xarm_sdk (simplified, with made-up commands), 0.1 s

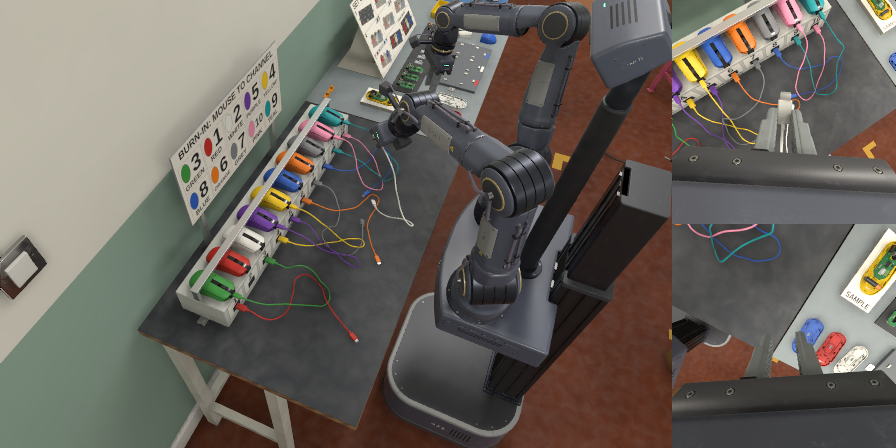R 386 -418 237, 7 5 -100, 59 -81 -1, 26. L 410 -36 315, 42 -31 -85, -59 -81 0, 15. Base. Camera 152 875 1187, 23 -57 -79, -91 -40 2
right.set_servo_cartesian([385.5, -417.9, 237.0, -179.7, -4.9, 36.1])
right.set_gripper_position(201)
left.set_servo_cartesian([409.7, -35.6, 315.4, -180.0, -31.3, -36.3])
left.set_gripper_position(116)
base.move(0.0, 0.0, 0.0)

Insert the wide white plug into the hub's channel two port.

right.set_servo_cartesian([385.6, -418.0, 237.0, -179.7, -4.9, 36.1])
left.set_servo_cartesian([413.3, -19.0, 367.6, -179.6, -37.5, -25.2])
left.set_gripper_position(0)
